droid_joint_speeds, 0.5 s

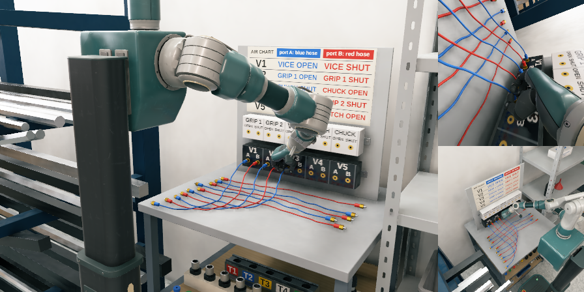R joints 64 27 -89 56 114 -31 -97, 688 -62 68, 50 1 -87, -3 100 -1, 0, tips 19 39 105, 19 54 106, 6 44 69, -10 41 60, -22 40 55. Torso joints 866. Base. Camera -651 -736 562, 78 57 -26, 59 -81 0

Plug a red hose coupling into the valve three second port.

[0.03, 0.09, -0.06, 0.18, -0.07, 0.07, 0.14, 0.94, -0.001, -0.006, 0.002, 0.000, 0.005, 0.001, 0.000, 0.000, 0.003, 0.000, -0.001, 0.006, 0.000, 0.000, 0.003, 0.000, 0.000, 0.000, 0.000]
